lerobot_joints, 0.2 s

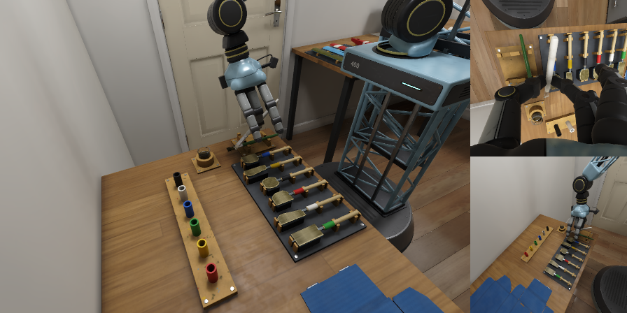R joints 28 33 26 117 1 44 -87, 581 6 133, -17 26 -95, 15 96 23, 3, tips 0 -15 175, 30 95 176, 0 12 177, -30 95 176. Torso joints 492. Camera 861 540 495, -28 -72 -64, -92 40 -4
{"j1.pos": 27.7, "j2.pos": 32.7, "j3.pos": 25.8, "j4.pos": 117.3, "j5.pos": 0.8, "j6.pos": 43.9, "j7.pos": -87.3, "grip.pos": 2, "thumb_x.pos": 0.0, "thumb_y.pos": -14.8, "thumb_z.pos": 174.5, "index_x.pos": 30.3, "index_y.pos": 94.6, "index_z.pos": 176.2, "middle_x.pos": 0.0, "middle_y.pos": 11.8, "middle_z.pos": 177.5, "ring_x.pos": -30.3, "ring_y.pos": 94.6, "ring_z.pos": 176.2, "t1.pos": 491.8}

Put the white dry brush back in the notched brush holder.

{"j1.pos": 33.4, "j2.pos": 30.6, "j3.pos": 28.1, "j4.pos": 124.2, "j5.pos": 1.8, "j6.pos": 30.6, "j7.pos": -93.7, "grip.pos": 0, "thumb_x.pos": 0.0, "thumb_y.pos": 4.7, "thumb_z.pos": 165.5, "index_x.pos": 30.3, "index_y.pos": 94.4, "index_z.pos": 176.2, "middle_x.pos": 0.0, "middle_y.pos": -22.2, "middle_z.pos": 158.0, "ring_x.pos": -30.3, "ring_y.pos": 94.4, "ring_z.pos": 176.2, "t1.pos": 491.7}
